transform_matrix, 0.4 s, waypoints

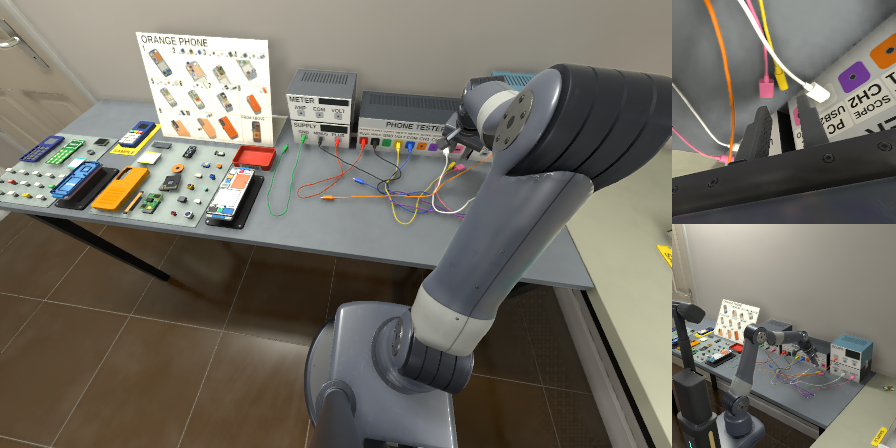R 610 -137 896, 35 -24 -91, 57 82 0, 29. Base. Camera 10 162 1355, 53 7 -84, 13 -99 0
matrix: -0.747 0.569 0.345 0.610 0.514 0.823 -0.242 -0.137 -0.422 -0.003 -0.907 0.896; gripper: 0.029
base: 0.000 0.000 0.000

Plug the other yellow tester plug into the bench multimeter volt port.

matrix: -0.714 0.569 0.407 0.611 0.562 0.813 -0.152 -0.143 -0.418 0.121 -0.901 0.882; gripper: 0.016
